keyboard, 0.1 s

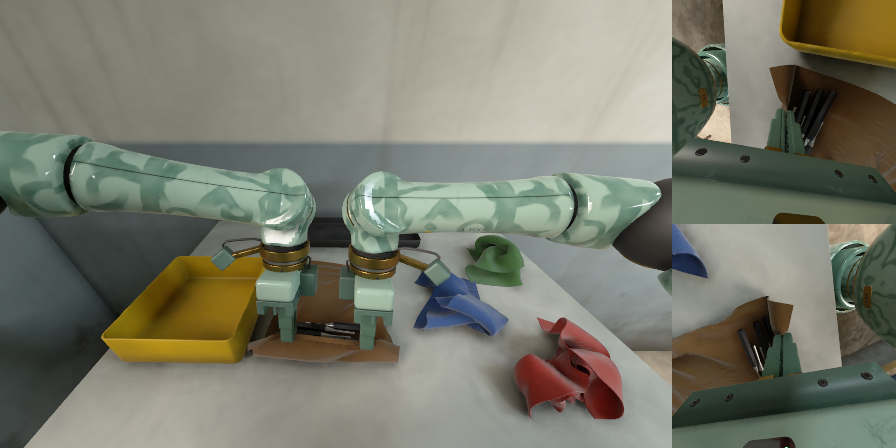R 48 336 204, -2 97 -26, -8 -26 -96, 1. L -76 335 216, -3 96 -26, 7 27 96, 2. Base. Head 0 32. Camera 1242, 0 52 85, 100 0 0

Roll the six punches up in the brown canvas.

R> d1 f2 w6 k2 x1 L> d1 f2 w6 k2 x2
